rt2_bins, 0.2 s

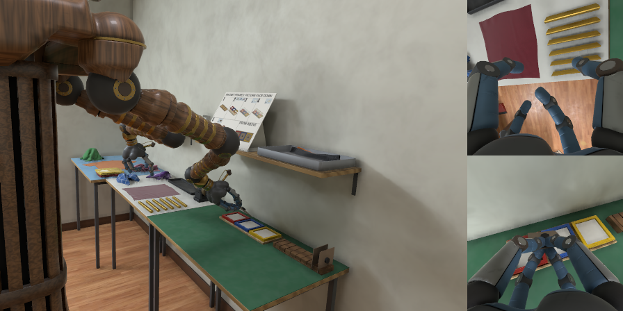R 815 82 105, 75 -31 -58, -65 -47 -59, 3, tips 0 -11 178, 11 0 178, -1 12 178, -12 0 178. L 543 630 195, 30 17 -94, 49 -87 0, 123, tips 0 83 179, 70 0 179, 0 -60 179, 13 0 156. Base. Camera -210 -1042 627, 65 74 -17, 76 -65 5

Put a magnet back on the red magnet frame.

0 133 153 122 116 135 132 255 128 128 128 128 128 128 128 128 128 128 128 128 128 128 128 128 128 128 94 128 128 128 128 128 128 128 128 128 128 128 128 128 128 128
